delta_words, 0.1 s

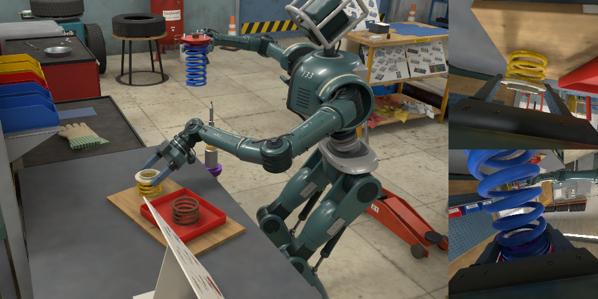R -105 442 1811, -14 2 -99, 99 1 -14, 85. L -224 716 1285, -70 60 -40, 49 -1 -87, 85. Base. Camera 1602, 1 43 90, 100 -2 0

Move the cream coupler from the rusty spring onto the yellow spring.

R right 2 up 5 near 1 tipaway 0 close 14 L right 1 up 1 near 1 tipaway 0 close 7 B500500500
